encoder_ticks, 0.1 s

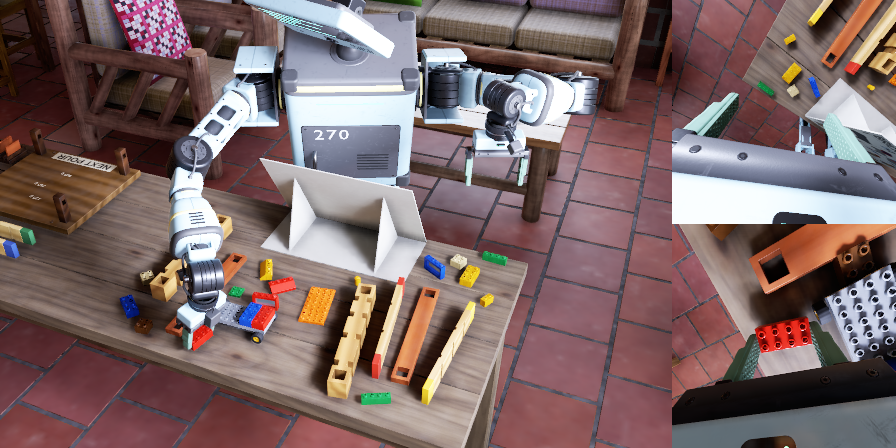R joints 107 27 -117 49 97 -77 -32, 604 -359 32, -14 -22 -97, -81 58 -1, 63. L joints 125 71 -81 123 105 -105 54, 380 337 313, 0 0 -100, 0 -100 0, 110. Torso joints 442. Base. Camera 1851 13 1244, -81 -3 -58, -2 100 -2
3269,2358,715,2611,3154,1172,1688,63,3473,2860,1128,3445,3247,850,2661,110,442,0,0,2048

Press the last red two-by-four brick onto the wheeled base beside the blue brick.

3317,2385,702,2686,3158,1157,1714,53,3476,2860,1130,3445,3249,849,2662,110,441,0,0,2048
